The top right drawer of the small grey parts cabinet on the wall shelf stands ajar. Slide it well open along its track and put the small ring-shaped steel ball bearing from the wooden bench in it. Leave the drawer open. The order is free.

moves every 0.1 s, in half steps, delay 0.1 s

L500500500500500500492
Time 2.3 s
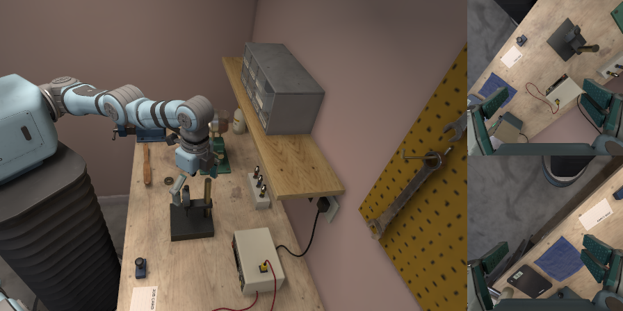C542 R426679283500600500556500583120e379640315 L485639371500600500556500583120e437600403

L505498503502502497500
L515494511505504491475
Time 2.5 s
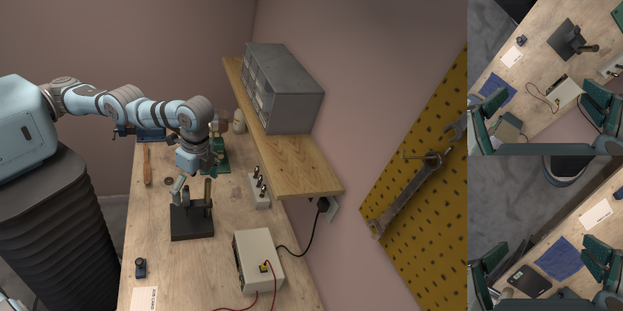C542 R426679283500600500556500583120e379640315 L485639371500600500556500583118e437600403

L530490519509506484500
L545488530513508477474e503520499
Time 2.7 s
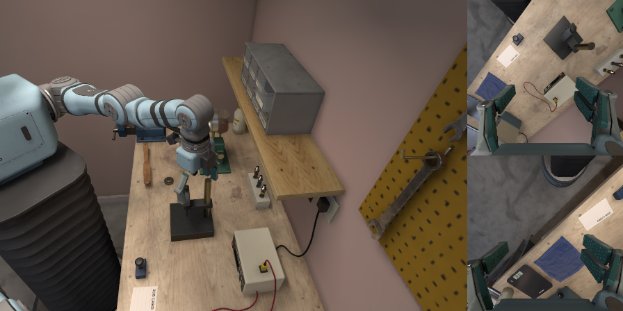C542 R426679283500600500556500583120e379640315 L487638373504600502557496582096e437600403

L554484538517510470500
L560482543519512467470
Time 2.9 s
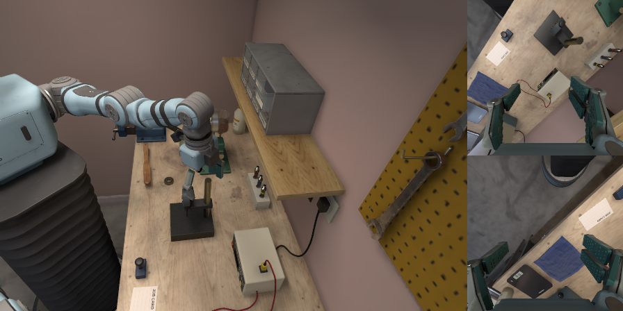C542 R426679283500600500556500583120e379640315 L492637376513599507559486579080e438601403

L558480544520512468500
L556478548521512466469
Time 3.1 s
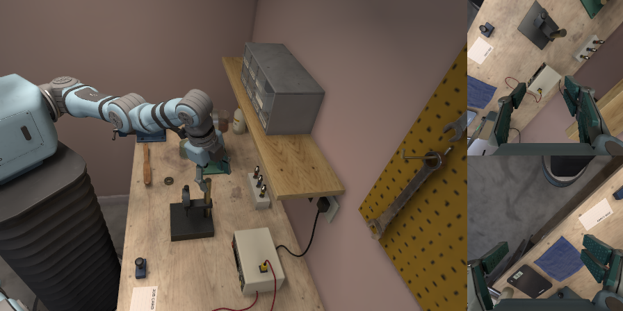C542 R426679283500600500556500583120e379640315 L499635381525596512561475575061e439606403

L549476551521512466500
L543474554521510466480
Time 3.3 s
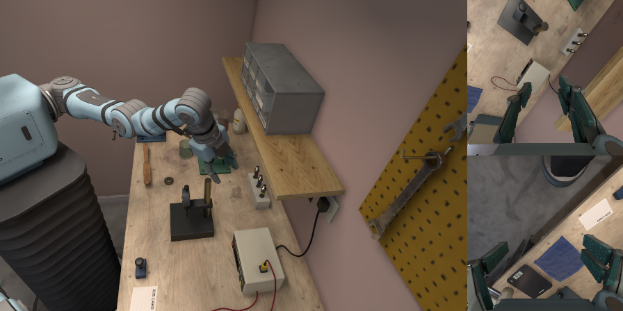C542 R426679283500600500556500583120e379640315 L504633386537591518560462570042e440611403

L535470556523510467500
L527468559522510469500
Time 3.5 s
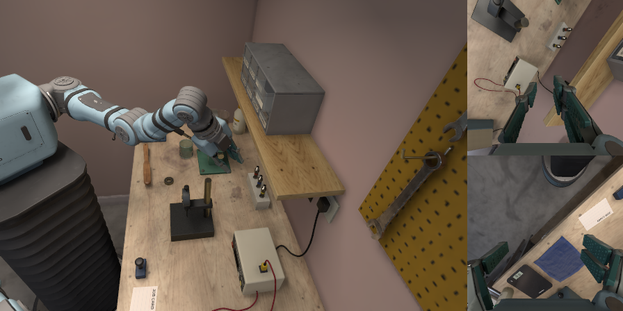C542 R426679283500600500556500583120e379640315 L509630391548585522558450565030e441617404

L518468561522512469500
L510468563522512469500
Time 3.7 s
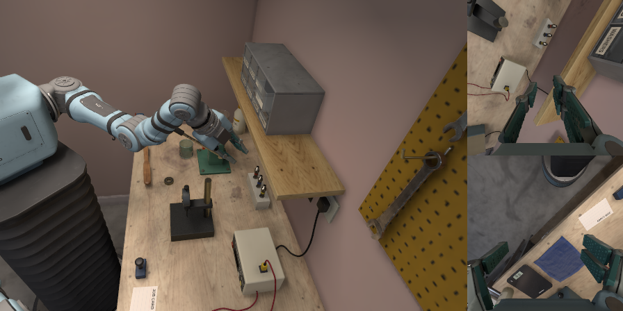C542 R426679283500600500556500583120e379640315 L511626397558577526554440559030e442623404

L503468568523510467500
L497466570525508468500
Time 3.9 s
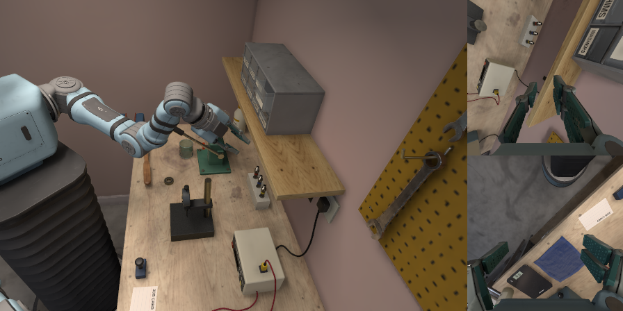C542 R426679283500600500556500583120e379640315 L512623404568568528549429551030e442630406

L493468569524508470500
L490468570526508471500
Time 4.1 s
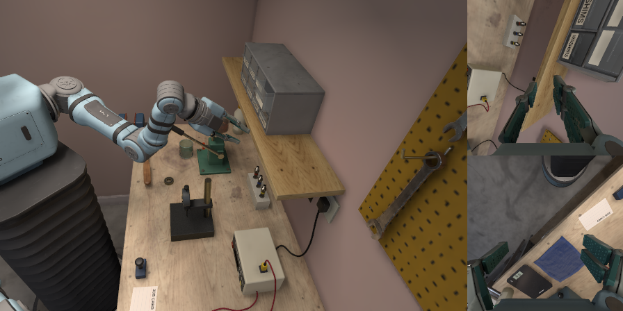C542 R426679283500600500556500583120e379640315 L511619411576557531542420543030e442637409

L490468570526506471500
L492468567526504471500
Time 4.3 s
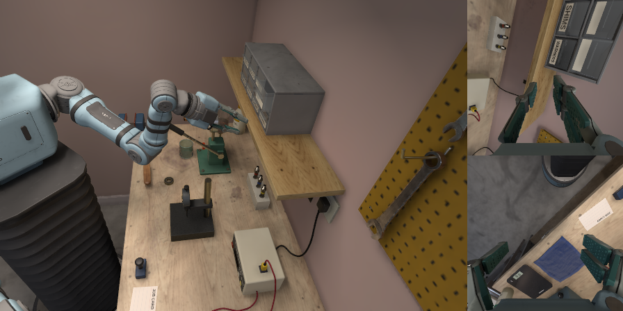C542 R426679283500600500556500583120e379640315 L510616418583546532535413534030e442643413

L493468565526504471500
L493470561527504472500
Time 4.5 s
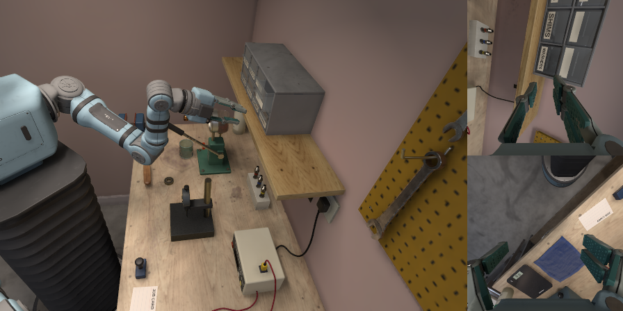C542 R426679283500600500556500583120e379640315 L509612425588533534526407526030e443648418

L497470558527504472500
L500470553526504474500
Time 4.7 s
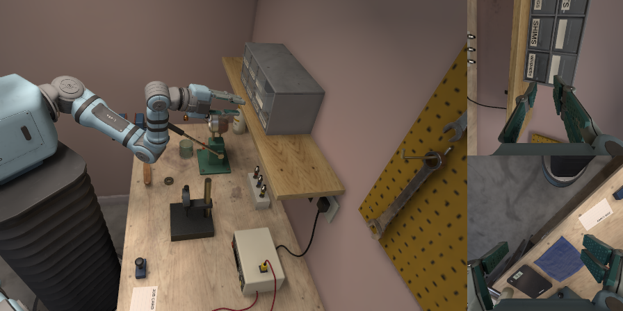C542 R426679283500600500556500583120e379640315 L509609432592521535516403516030e443653425

L503474543522504478500
L504482530518502485500
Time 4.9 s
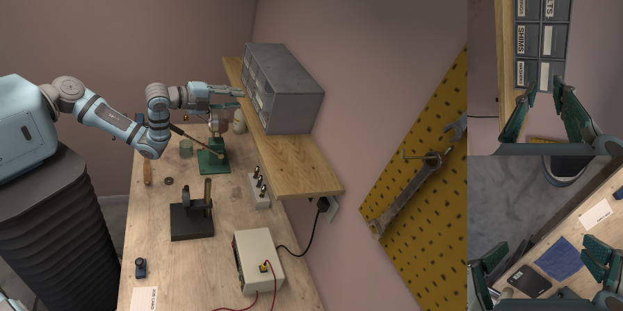C542 R426679283500600500556500583120e379640315 L509606437593509534507401507030e443656433

L503490515509500492500
L500496504505500496500
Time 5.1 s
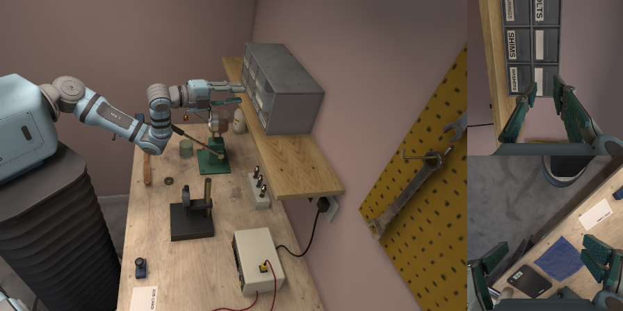C542 R426679283500600500556500583120e379640315 L510605440594503534503400501030e443658440

hold
L498500499500500500500
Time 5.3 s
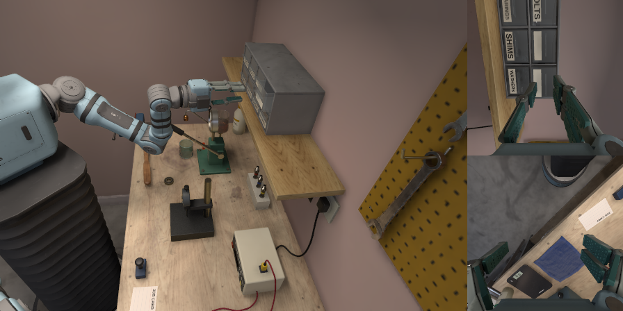C542 R426679283500600500556500583120e379640315 L510605440594501534502400500030e442658441

hold
L499500502500500500496
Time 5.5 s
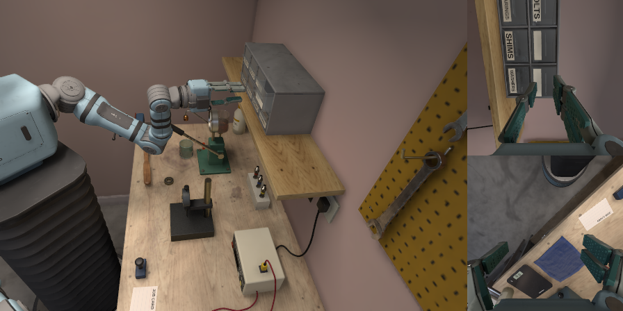C542 R426679283500600500556500583120e379640315 L510605440594502534502400500030e442658441

L511500501500502500500
L530500501499506502492
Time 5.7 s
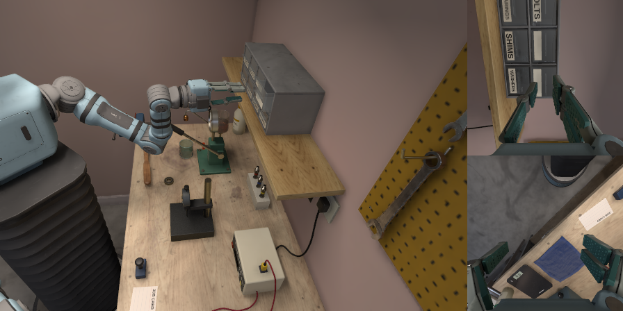C542 R426679283500600500556500583120e379640315 L510605440594502534502400500026e442658441

L544500500499508502500
L550500501499508502497
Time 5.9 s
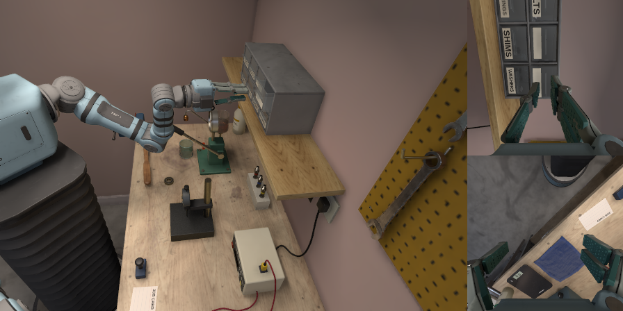C542 R426679283500600500556500583120e379640315 L514605440595502532502400501020e443658443

L545500502499508502500
L535500504
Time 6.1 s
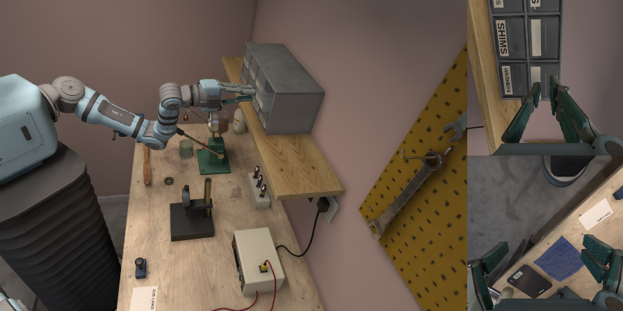C542 R426679283500600500556500583120e379640315 L519605440596503529503400501017e444656444

L521500503
hold
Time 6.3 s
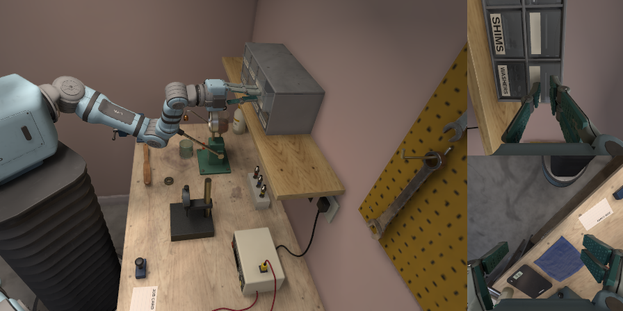C542 R426679283500600500556500583120e379640315 L523605441596504528504400501017e445654446

hold
L498498499500500500483
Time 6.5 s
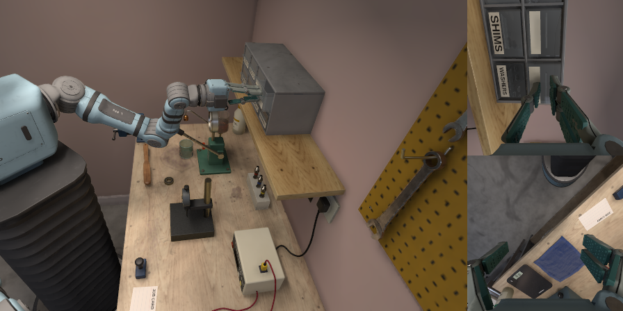C542 R426679283500600500556500583120e379640315 L523605441596504528503400501017e445654446

hold
hold
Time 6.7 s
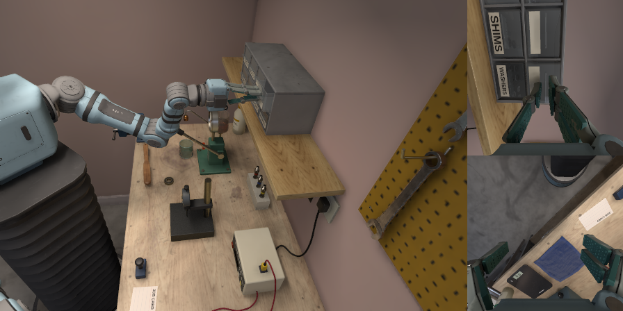C542 R426679283500600500556500583120e379640315 L523605441596504528503400501006e445654446

hold
hold
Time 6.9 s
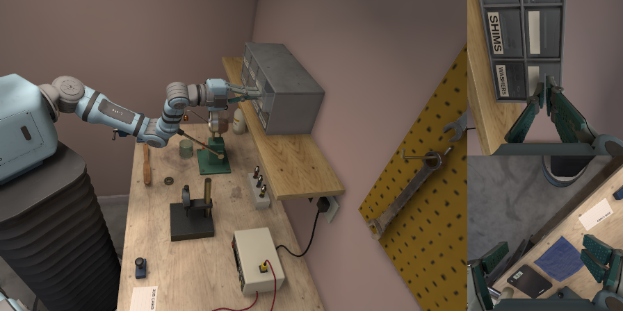C542 R426679283500600500556500583120e379640315 L523604441596503528503400501003e445654446

hold
L486502497
L471500495
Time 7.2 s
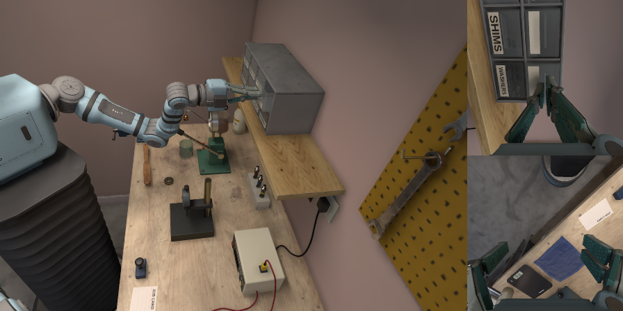C542 R426679283500600500556500583120e379640315 L523604441596503528503400501003e445654446

L458500492
L450502490
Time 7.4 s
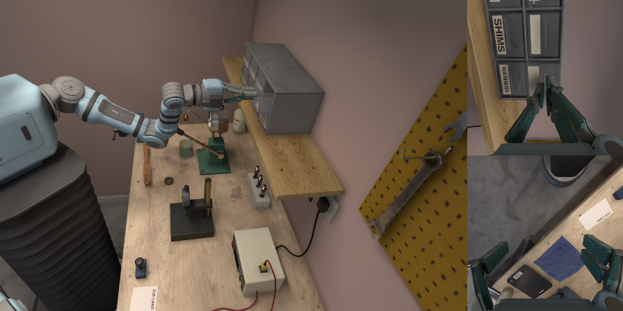C542 R426679283500600500556500583120e379640315 L519604440596503528503400501003e444655446

L449502489
L450502490
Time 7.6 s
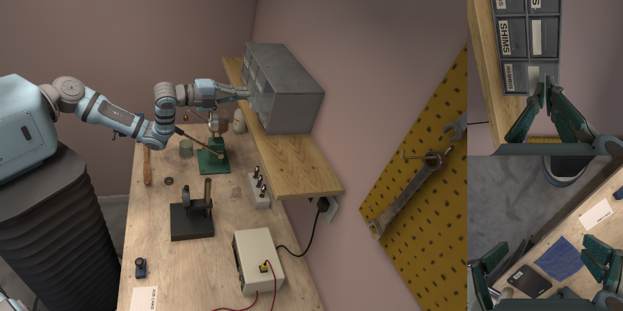C542 R426679283500600500556500583120e379640315 L513604439596503528503400501003e444656445

L450502490
L450502490
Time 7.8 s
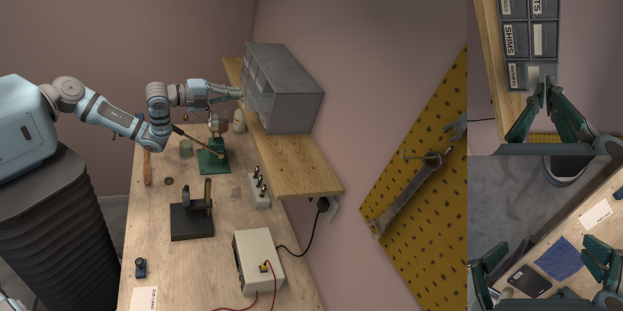C542 R426679283500600500556500583120e379640315 L508604438596503528503400501003e443658443

L457502491
L465502494
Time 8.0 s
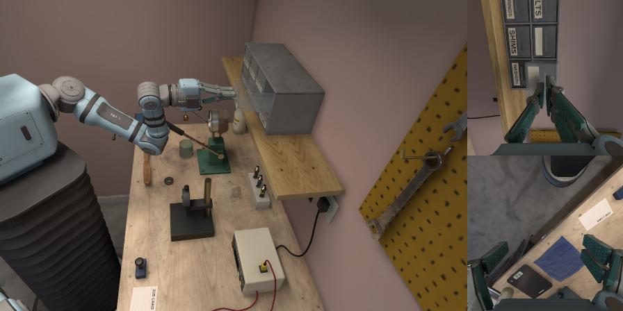C542 R426679283500600500556500583120e379640315 L502604437596503528503400501003e442659441

L481502496
hold
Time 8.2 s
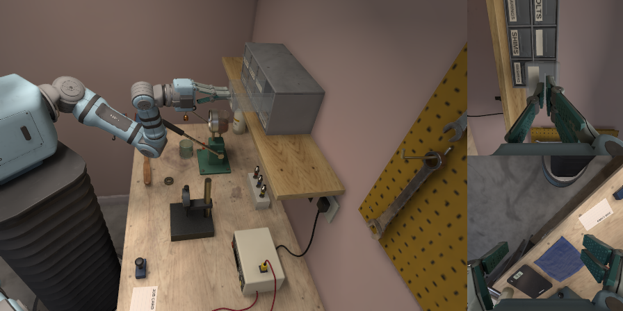C542 R426679283500600500556500583120e379640315 L499604436596503528503400501003e441660439

hold
hold
L502502501500500500516
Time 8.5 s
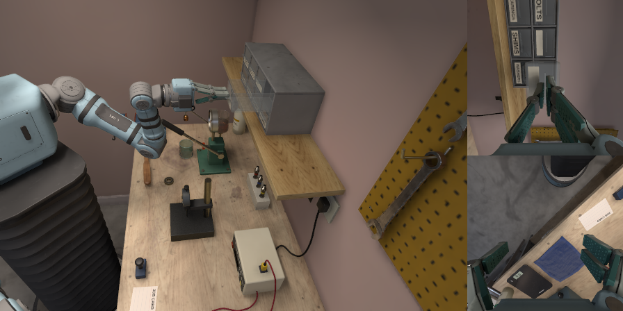C542 R426679283500600500556500583120e379640315 L499604436596503528503400501003e441660438

hold
L500500500
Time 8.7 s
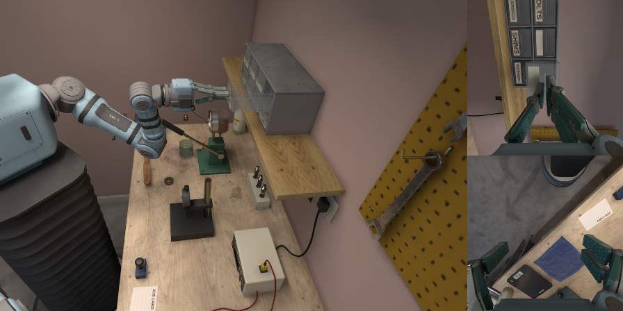C542 R426679283500600500556500583120e379640315 L499605436596503528503400501007e441660438

hold
L489498496501500503505
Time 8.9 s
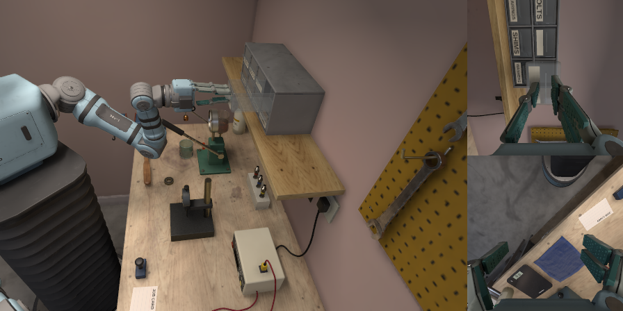C542 R426679283500600500556500583120e379640315 L499605436596503528503400501022e441660438

L473500491
L455514479502502508505
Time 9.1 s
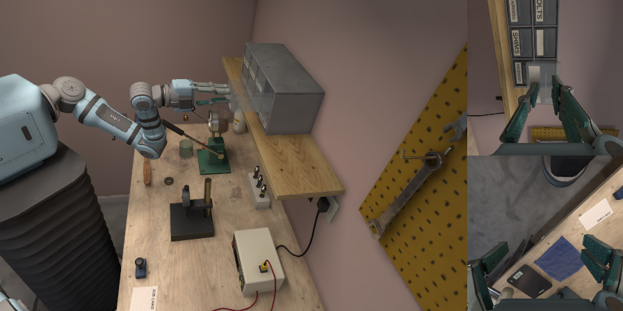C542 R426679283500600500556500583120e379640315 L498605436596504528504400501027e441660437

L443538463504502518500
L447566459506504526503
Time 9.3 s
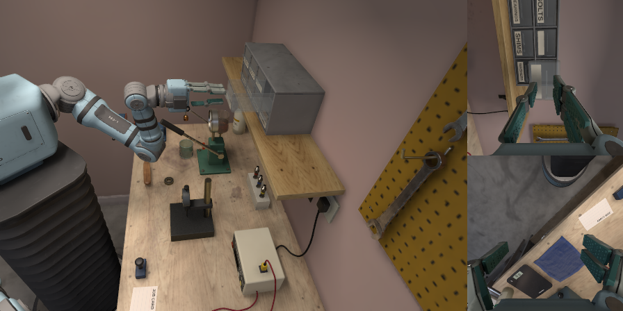C542 R426679283500600500556500583120e379640315 L494606434596505527506400500032e440661432

L463594468510506531500
L479610484512506532503
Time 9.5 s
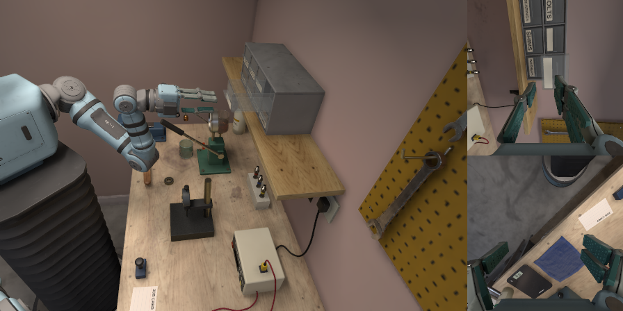C542 R426679283500600500556500583120e379640315 L488612429596513525514401498035e435664422

L490618501513506530500
L495616513514508528503
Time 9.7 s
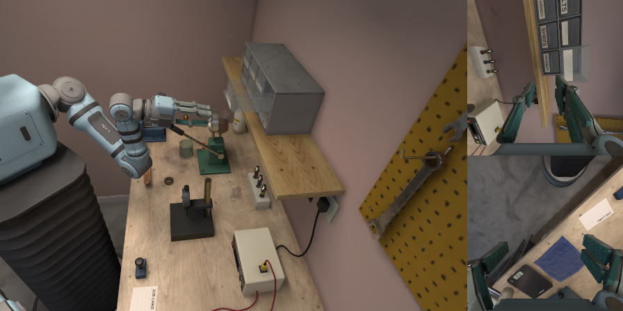C542 R426679283500600500556500583120e379640315 L485624427594522524525403493038e430670422

L492620518514508528500
L488614521514508528500
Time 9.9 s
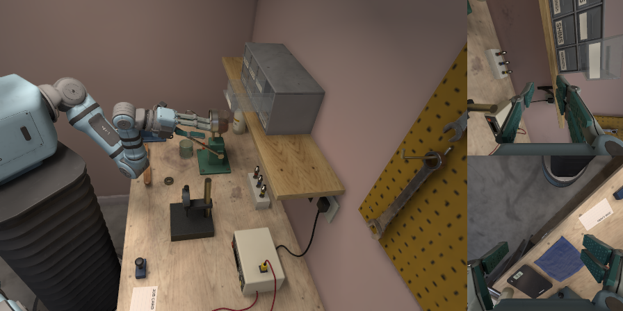C542 R426679283500600500556500583120e379640315 L485636428593530523534407487042e425677429

L482610524514510528500
L476608526515512531505
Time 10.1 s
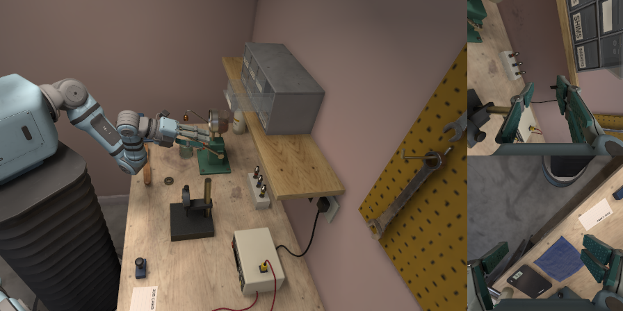C542 R426679283500600500556500583120e379640315 L484648430590537522542411481042e421682439

L471608527514512533500
L467604530513512535503
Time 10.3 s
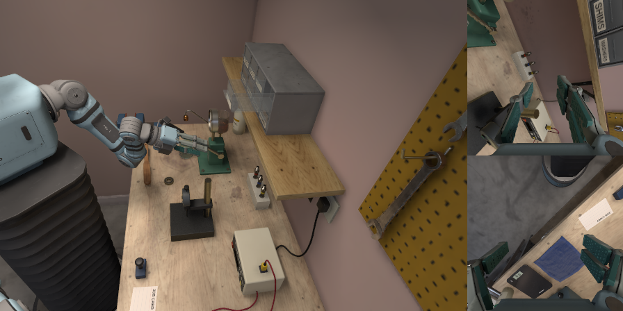C542 R426679283500600500556500583120e379640315 L482660433587545521550417474047e416684451

L461604533513512537500
L457596531512512539503
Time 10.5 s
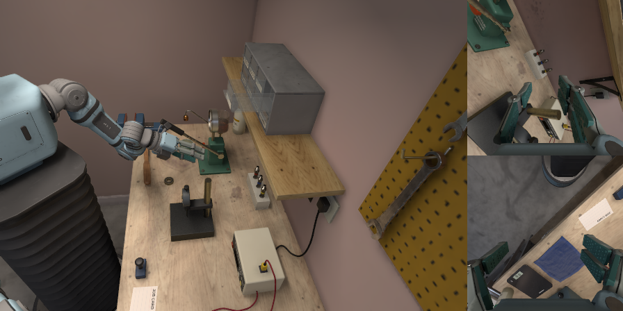C542 R426679283500600500556500583120e379640315 L478671436582554520557425468050e412684461

L455588530510510540500
L452580528508508539500
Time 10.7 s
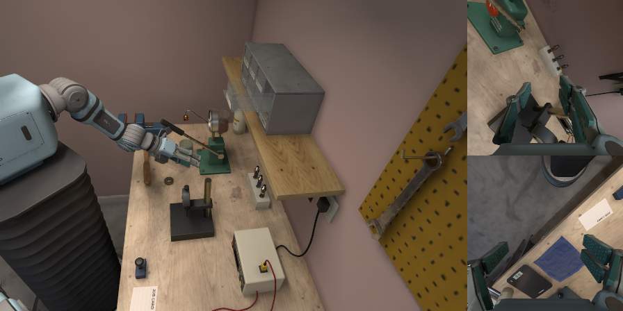C542 R426679283500600500556500583120e379640315 L474682440575564519565435462053e409682471

L450576527509510537500
L448572526510510540505
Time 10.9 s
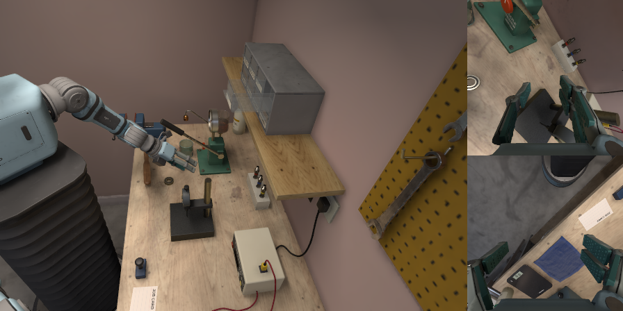C542 R426679283500600500556500583120e379640315 L469691443566572519572445458053e408679478

L448566528510508540500
L448562528508508539503
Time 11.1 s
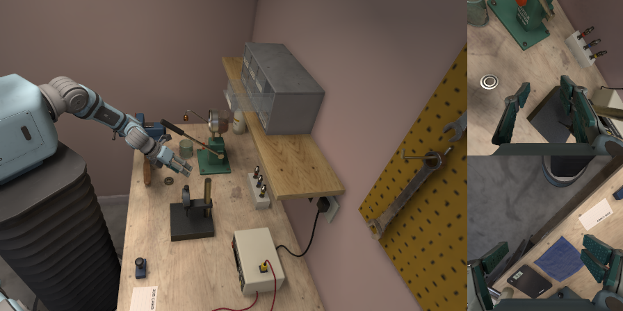C542 R426679283500600500556500583120e379640315 L463699446557580520577457453058e406676484

L448560528505508540500
L448554530506506538500
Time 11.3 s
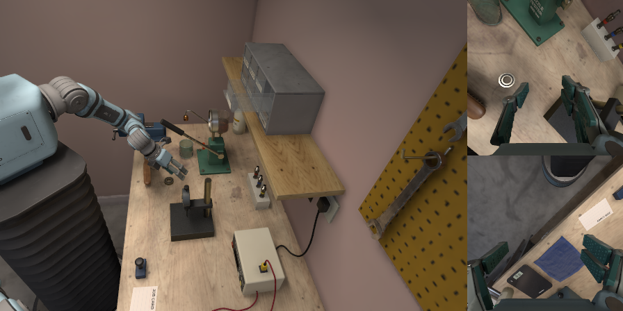C542 R426679283500600500556500583120e379640315 L458705449546586521581470449061e405673488

L448550535507506536500
L454542532507506532503
